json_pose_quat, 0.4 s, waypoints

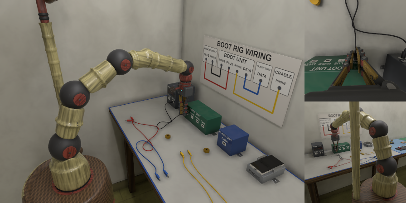R 586 414 879, 0 0 -100, -42 91 0, 10. Base. Camera 413 -717 1529, -1 89 -45, 100 0 -2
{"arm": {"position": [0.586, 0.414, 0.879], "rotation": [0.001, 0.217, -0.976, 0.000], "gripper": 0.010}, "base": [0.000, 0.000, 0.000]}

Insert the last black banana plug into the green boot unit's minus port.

{"arm": {"rotation": [0.000, 0.216, -0.976, -0.001], "gripper": 0.026}}
